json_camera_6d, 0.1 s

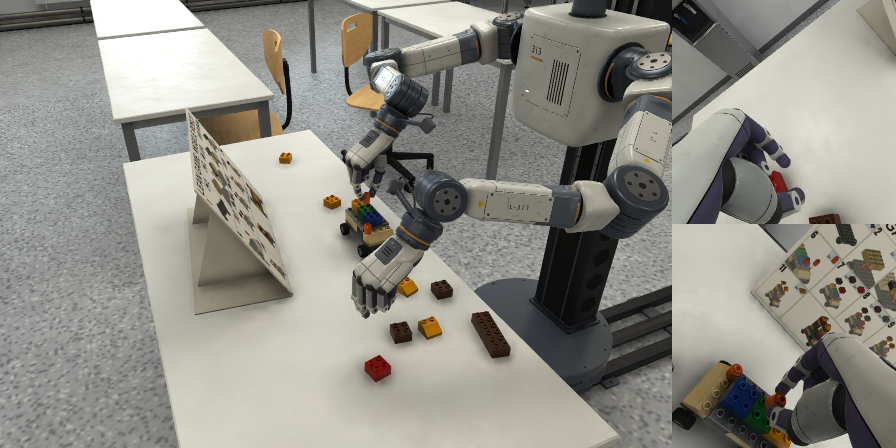R 67 -67 1189, 2 84 54, -87 28 -40, 3, tips 15 35 124, 16 60 125, 6 44 63, -10 41 57, -22 41 51. L 68 141 927, 2 84 54, 89 -26 38, 13, tips 15 -27 124, 15 -66 125, 6 -44 74, -10 -41 66, -22 -39 60. Base. Camera 1455, -2 -85 -53
{"right": {"position": [0.067, -0.067, 1.189], "rotation": [0.489, 0.460, -0.741, -0.872, 0.278, -0.403], "gripper": 0.003, "thumb": [0.015, 0.035, 0.124], "index": [0.016, 0.060, 0.125], "middle": [0.006, 0.044, 0.063], "ring": [-0.010, 0.041, 0.057], "little": [-0.022, 0.041, 0.051]}, "left": {"position": [0.068, 0.141, 0.927], "rotation": [-0.463, -0.468, 0.752, 0.886, -0.265, 0.381], "gripper": 0.013, "thumb": [0.015, -0.027, 0.124], "index": [0.015, -0.066, 0.125], "middle": [0.006, -0.044, 0.074], "ring": [-0.010, -0.041, 0.066], "little": [-0.022, -0.039, 0.060]}, "base": [0.000, 0.000, 0.000]}

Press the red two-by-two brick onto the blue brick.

{"right": {"position": [0.102, -0.045, 1.166], "rotation": [0.646, 0.391, -0.655, -0.763, 0.357, -0.539], "gripper": 0.000, "thumb": [0.017, 0.046, 0.120], "index": [0.018, 0.049, 0.122], "middle": [0.006, 0.045, 0.063], "ring": [-0.010, 0.041, 0.057], "little": [-0.021, 0.041, 0.051]}, "left": {"position": [0.068, 0.178, 0.890], "rotation": [-0.531, -0.439, 0.725, 0.847, -0.298, 0.440], "gripper": 0.013, "thumb": [0.015, -0.027, 0.124], "index": [0.015, -0.066, 0.125], "middle": [0.006, -0.044, 0.074], "ring": [-0.010, -0.041, 0.066], "little": [-0.021, -0.039, 0.060]}, "base": [0.000, 0.000, 0.000]}
